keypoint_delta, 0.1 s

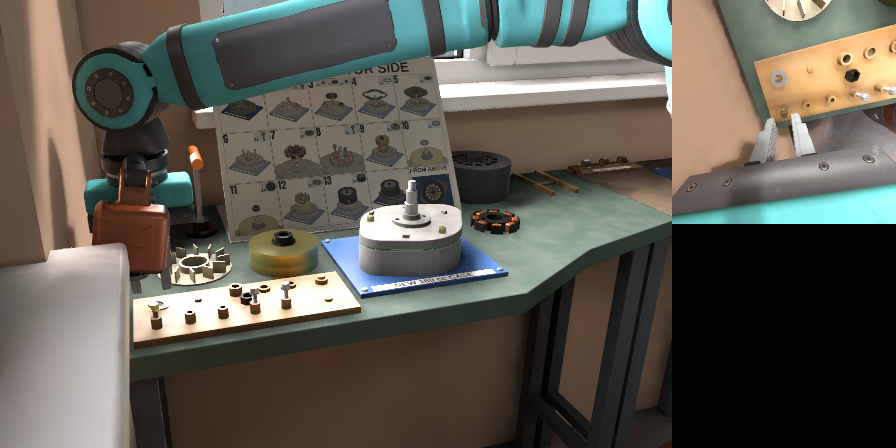R -218 321 650, 0 100 0, 96 0 29, 22. Base. Camera 396, 0 36 93, 100 1 0

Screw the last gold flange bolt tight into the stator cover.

R500521502500499497500499498 B500500500
